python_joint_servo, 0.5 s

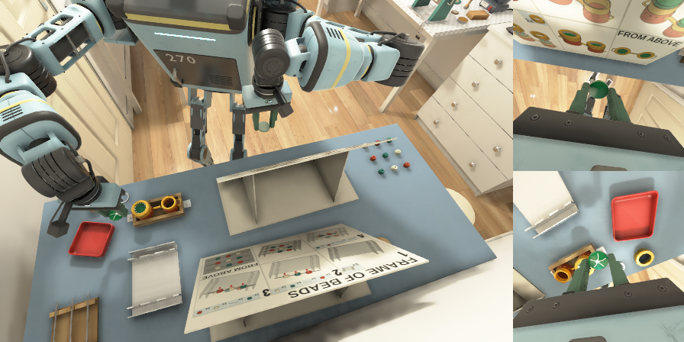R joints 117 15 -92 64 -87 89 -140, 616 -99 99, 0 1 -100, 15 -99 -1, 34. L joints 128 62 -84 136 -73 98 -84, 339 248 186, -1 1 -100, 35 -94 -1, 34. Torso joints 419. Base. Camera 778 266 691, -49 -3 -87, -13 99 4
right.servo_j([2.044, 0.268, -1.608, 1.114, -1.524, 1.549, -2.444])
right.gripper.move(0.034)
left.servo_j([2.240, 1.089, -1.465, 2.377, -1.269, 1.711, -1.471])
left.gripper.move(0.034)
torso.move(0.419)
base.move(0.000, 0.000, 0.000)

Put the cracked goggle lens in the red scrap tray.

right.servo_j([1.982, 0.279, -1.617, 0.843, -1.551, 1.501, -2.724])
right.gripper.move(0.032)
left.servo_j([2.240, 1.090, -1.465, 2.377, -1.269, 1.712, -1.472])
left.gripper.move(0.032)
